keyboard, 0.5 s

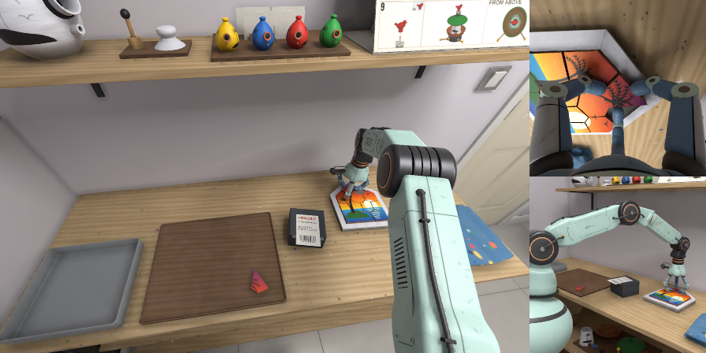R 343 687 604, 0 100 0, 45 0 89, 40, tips 0 -27 133, 24 15 133, -24 15 133. Base. Head -8 45. Camera 717, 0 71 71, 100 0 0

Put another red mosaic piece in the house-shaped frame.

> z5 thumb 0 -10 4 index 10 7 5 middle -11 7 5
